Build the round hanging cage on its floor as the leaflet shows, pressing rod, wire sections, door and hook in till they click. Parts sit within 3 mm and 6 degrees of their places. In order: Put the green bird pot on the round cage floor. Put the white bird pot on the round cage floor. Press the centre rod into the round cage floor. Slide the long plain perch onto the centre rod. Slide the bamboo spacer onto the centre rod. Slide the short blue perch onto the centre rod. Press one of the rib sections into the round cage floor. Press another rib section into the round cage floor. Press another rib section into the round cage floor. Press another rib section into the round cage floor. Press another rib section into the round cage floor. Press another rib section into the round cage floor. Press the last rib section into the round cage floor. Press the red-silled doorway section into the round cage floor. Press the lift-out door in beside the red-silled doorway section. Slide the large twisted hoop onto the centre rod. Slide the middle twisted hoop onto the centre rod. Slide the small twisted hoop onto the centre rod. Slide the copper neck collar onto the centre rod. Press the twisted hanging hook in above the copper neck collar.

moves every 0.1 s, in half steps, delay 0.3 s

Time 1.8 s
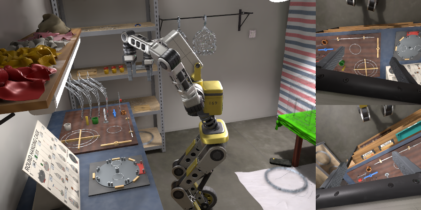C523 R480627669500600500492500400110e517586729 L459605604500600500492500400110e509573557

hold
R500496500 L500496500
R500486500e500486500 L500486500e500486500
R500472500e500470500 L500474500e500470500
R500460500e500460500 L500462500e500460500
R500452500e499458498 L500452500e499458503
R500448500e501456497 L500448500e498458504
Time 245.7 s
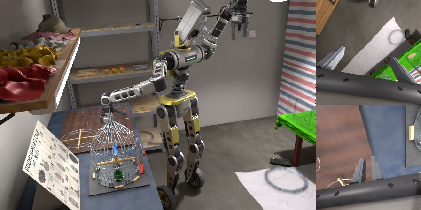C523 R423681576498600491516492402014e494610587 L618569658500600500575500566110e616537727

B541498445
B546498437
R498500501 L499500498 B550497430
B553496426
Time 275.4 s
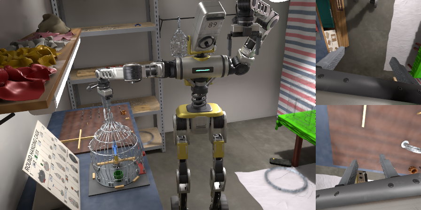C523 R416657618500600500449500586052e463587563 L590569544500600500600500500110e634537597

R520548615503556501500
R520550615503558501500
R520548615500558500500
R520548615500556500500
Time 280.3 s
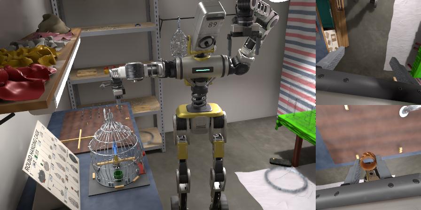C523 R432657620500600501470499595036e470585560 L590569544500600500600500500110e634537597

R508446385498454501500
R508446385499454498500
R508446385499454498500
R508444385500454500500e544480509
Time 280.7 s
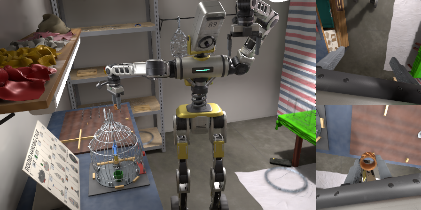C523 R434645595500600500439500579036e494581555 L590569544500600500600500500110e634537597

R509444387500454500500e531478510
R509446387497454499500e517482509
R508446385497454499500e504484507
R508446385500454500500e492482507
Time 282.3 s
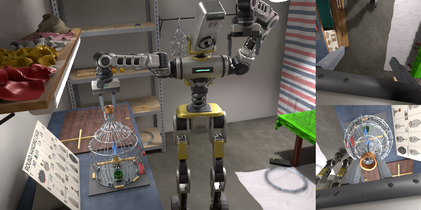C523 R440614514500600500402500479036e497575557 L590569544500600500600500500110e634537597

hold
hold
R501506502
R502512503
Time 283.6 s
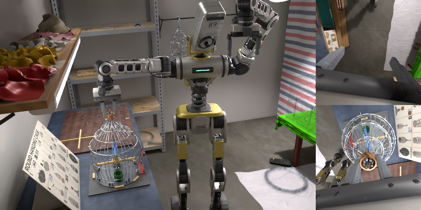C523 R440622515500600500402500479036e499578555 L590569544500600500600500500110e634537597

hold
hold
hold
R500496500
R500476500
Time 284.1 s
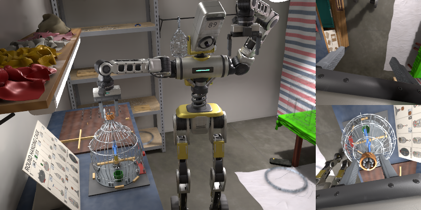C523 R440622515500600500402500479050e499578555 L590569544500600500600500500110e634537597

R499458503500500500482e492474509
R495456519
R490470538497500499500
R482500568496500500500
R474526596496498500500e530492504
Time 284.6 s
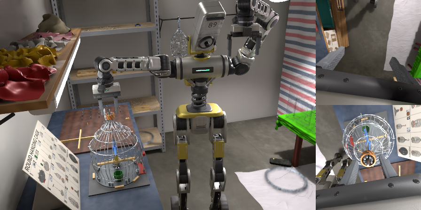C523 R440617515500600500402500479039e498576556 L590569544500600500600500500110e634537597

R469540610495498499500e518492503
R466544614496500498500e505492504
R466546614496500498500e490494503
R469546615496500498500e479494503
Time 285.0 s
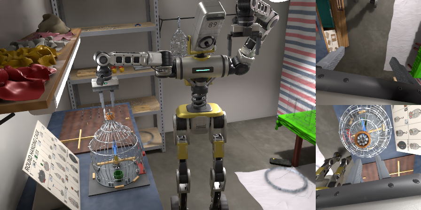C523 R436616529500600497402499478032e502572557 L590569544500600500600500500110e634537597

R468544613496500500500e465492504
R468544613496500500500e453490506
R468544613496500498500e441490511
R468544613496498498500e428490516
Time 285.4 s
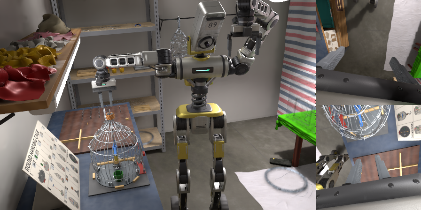C523 R429626554502600493402500478032e500571558 L590569544500600500600500500110e634537597

R468542613496498500500e420492521
R468542613496500500500e412496527
R468544613495500499500e405498539
R468544613e399502549
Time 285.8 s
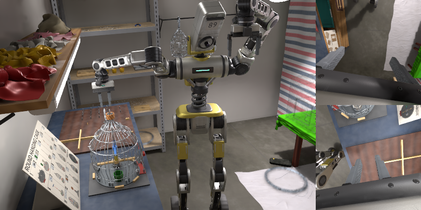C523 R422636578503599489402500478032e488568561 L590569544500600500600500500110e634537597

R468544613496498500500
R467544611496498500500
R467544611495500499500
R468542613495500499500
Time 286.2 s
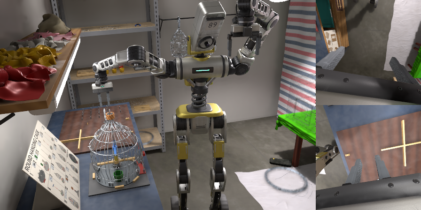C523 R416645603504599485403500478032e467568569 L590569544500600500600500500110e634537597

R468542613496500500500
R470544612496500500500
R470542605497500499500
R473536594497500499500
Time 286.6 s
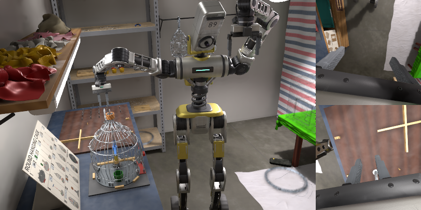C523 R408655628505598480403500477032e445573585 L590569544500600500600500500110e634537597

R482526568497500499500
R489516541
R494506517
hold
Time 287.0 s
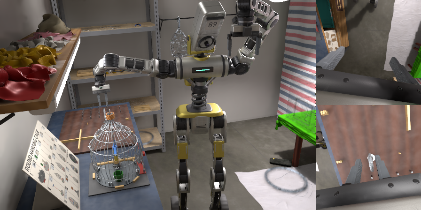C523 R402664651506597477403500477032e432583605 L590569544500600500600500500110e634537597

R500500500
hold
R500502500
R502516496500504500500
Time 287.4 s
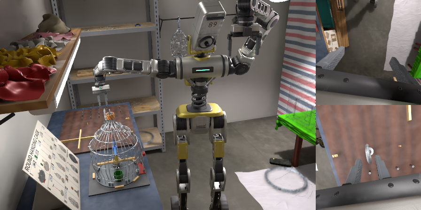C523 R401666656506597477403500476032e429587610 L590569544500600500600500500110e634537597

R505532493500506500500
R504540491
R501538490500502500500
R500524493
R501508497
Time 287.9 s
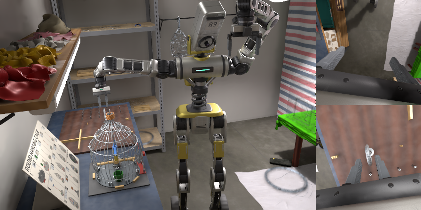C523 R401669655505597477402500479032e429587610 L590569544500600500600500500110e634537597

R500502500
R500502500500500500468
hold
hold
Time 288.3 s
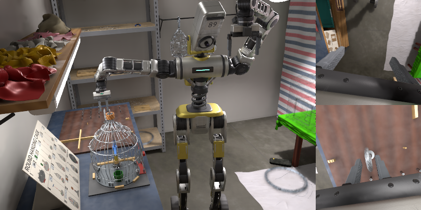C523 R401675654505597477402500480032e429588611 L590569544500600500600500500110e634537597

hold
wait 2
R500480500
R501458497e507480489
R502442492
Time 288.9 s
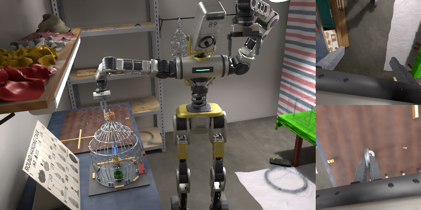C523 R401675654505597477402500480009e429588611 L590569544500600500600500500110e634537597

R508438477
R518436446
R527438415
R533438396
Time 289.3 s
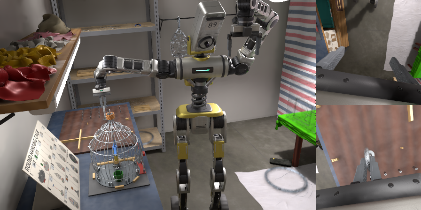C523 R401668653505597476402500480009e430585608 L590569544500600500600500500110e634537597

R535438392
R535438392
R534438391
R534438391e591468434
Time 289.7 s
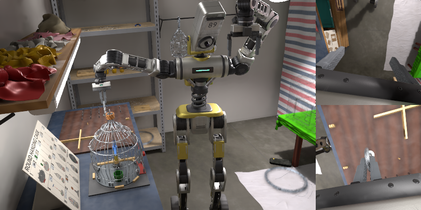C523 R407654637505597477402500480009e440575593 L590569544500600500600500500110e634537597

R532440392e593472442
R533438393
R533438393
R532438392
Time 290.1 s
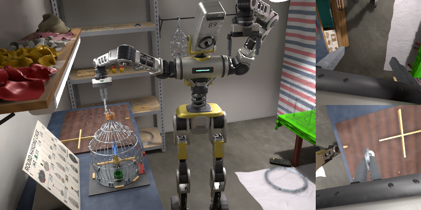C523 R414640613505597477402500480009e459567575 L590569544500600500600500500110e634537597

R532438392
R532438392e582494483
R534438391e573494490
R535438392498498501500e563498494
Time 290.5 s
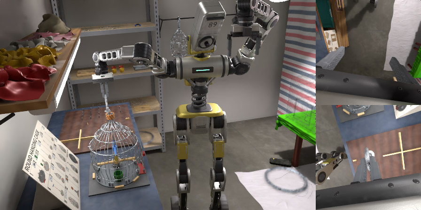C523 R421627589505597477402500480009e480565565 L590569544500600500600500500110e634537597

R533438393e553502495
R532438392e539498500
R532440392e530480513
R532440392e521476516
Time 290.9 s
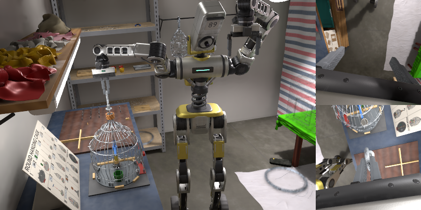C523 R429613566505597477402500479009e496564562 L590569544500600500600500500110e634537597

R533438393e508486509
R533438393e493494504
R531444397e480496502
R522472425
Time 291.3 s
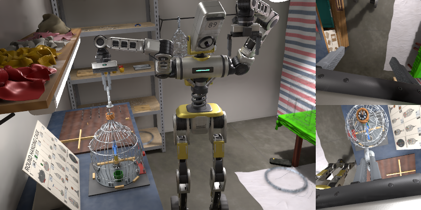C523 R436600542505597477402500479009e503562563 L590569544500600500600500500110e634537597

R512500456
R503508482
R500504496
hold
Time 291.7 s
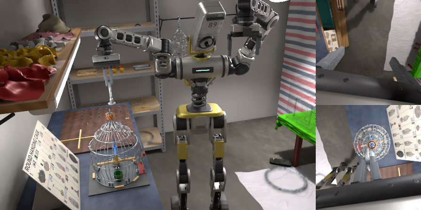C523 R443589521505597477402500478009e501561564 L590569544500600500600500500110e634537597

R500500500
R499500498
R495500491
R488502484
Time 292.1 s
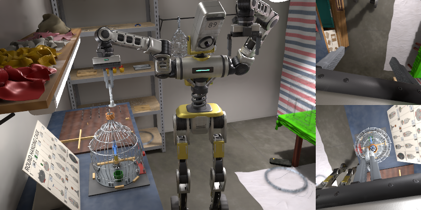C523 R443591519505597476402500479009e501562563 L590569544500600500600500500110e634537597

R485502478
R485502478501502497500
R492504486
R497510495500500500500
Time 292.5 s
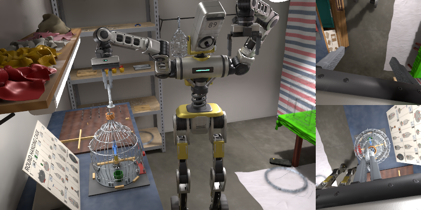C523 R442591516505597477402500479009e499562563 L590569544500600500600500500110e634537597

R500516500
R500520500
R500520500
R500518500
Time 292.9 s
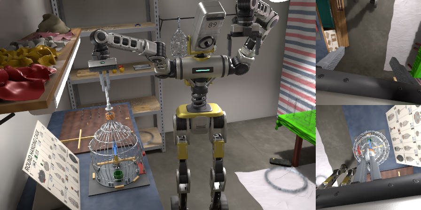C523 R440592514506597477402501479009e495564562 L590569544500600500600500500110e634537597

R500510500
hold
R500504500
hold
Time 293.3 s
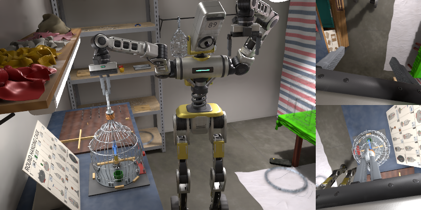C523 R440596514505597477402501479009e496566561 L590569544500600500600500500110e634537597

hold
R499512498
R499520498502500499500
R496530498503500498500
R495536496e500510496
R495536496
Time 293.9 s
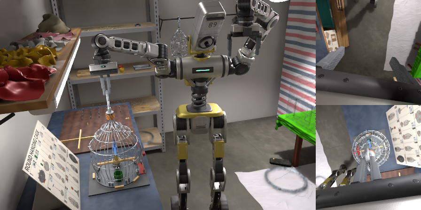C523 R440596514505597476402500479009e497566561 L590569544500600500600500500110e634537597

hold
hold
R496528498
R496518498
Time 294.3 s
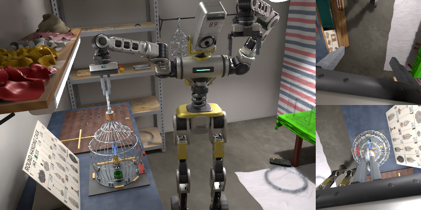C523 R441597514505597476402500479009e497565561 L591569544500600500600500500110e634537597

R499510498503500498500
R499502498502500499521
R499500498
hold
hold
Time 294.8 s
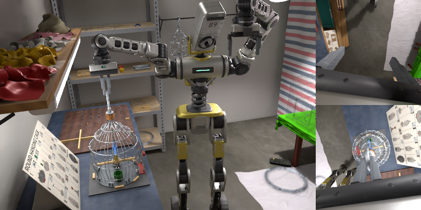C523 R441597514505597477402500479009e497565561 L590569544500600500600500500110e634537597

R499496503
R501478509
R504460519500500500540
R516458539500500500540
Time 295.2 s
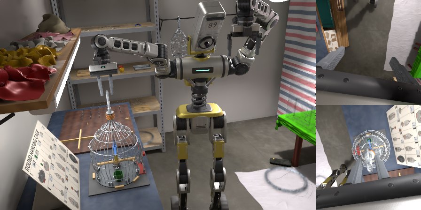C523 R440597514506597477402501479030e496565561 L590569544500600500600500500110e634537597

R528468558500500500540e549466521
R538476570500500500540e565460529
R544482576500500500500e568460535
R543486575e563466538
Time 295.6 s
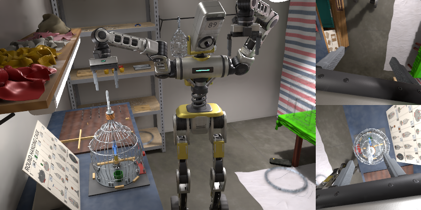C523 R442590518506597477402501479070e498562563 L590569544500600500600500500110e634537597

R539488568e554476534
R529492550e537488520
R517494529e522494510
R507498512
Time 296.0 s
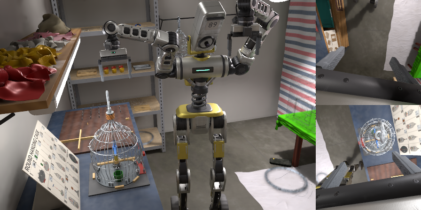C523 R450586534505597476402500479110e512554570 L590569544500600500600500500110e634537597

hold
hold
hold
hold
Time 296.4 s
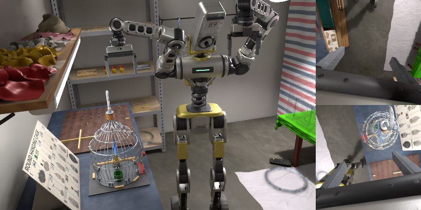C523 R455584541505597477402501479110e518552573 L590569544500600500600500500110e634537597

hold
hold
hold
hold
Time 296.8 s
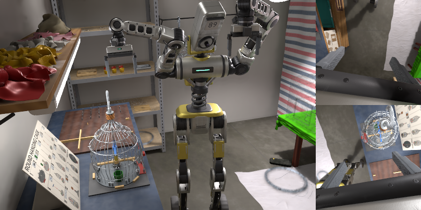C523 R455584541506597477402501479110e518552573 L590569544500600500600500500110e634537597

hold
hold
hold
hold
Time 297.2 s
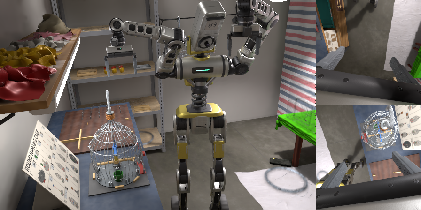C523 R455584541506597477402501479110e518552573 L590569544500600500600500500110e634537597

done
